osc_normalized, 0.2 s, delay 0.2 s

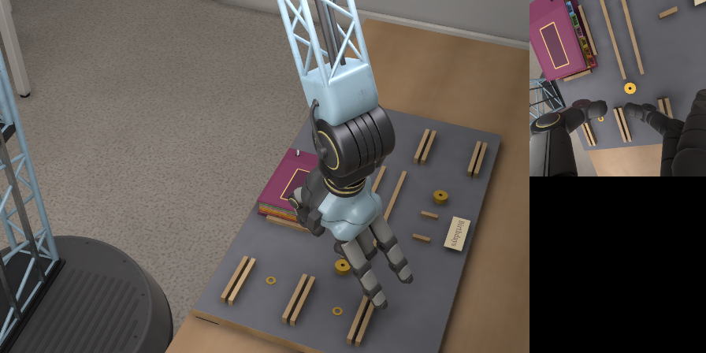R 722 -140 95, -11 22 -97, 88 -44 -20, 25, tips 0 -28 158, 30 125 157, 0 20 160, -30 124 158. Camera 867 -978 1002, -21 71 -67, 96 28 -1

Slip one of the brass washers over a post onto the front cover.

[0.034, -0.074, -0.006, -0.069, -0.005, -0.216, 0.73, 0.000, -0.015, -0.004, 0.000, -0.009, 0.010, 0.000, -0.012, -0.003, 0.000, -0.013, 0.005]
